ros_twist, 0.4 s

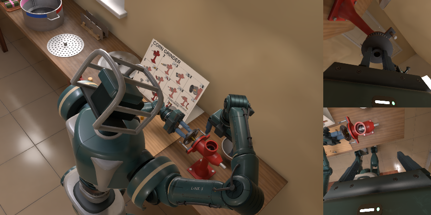R 340 -241 1208, 0 0 -100, 0 -100 0, 110. L 431 -44 948, 1 -100 0, 51 1 86, 30. Base. Camera -320 -521 2154, 48 43 -76, 74 -66 10

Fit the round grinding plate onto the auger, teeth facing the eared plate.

right_twist: {linear: {x: 0.000, y: 0.000, z: 0.000}, angular: {x: 0.00, y: 0.00, z: 0.00}}
right_gripper: {position: 0.110}
left_twist: {linear: {x: 0.001, y: -0.053, z: 0.000}, angular: {x: 0.00, y: 0.00, z: 0.00}}
left_gripper: {position: 0.000}
cmd_vel: {linear: {x: 0.000, y: 0.000}, angular: {z: 0.000}}
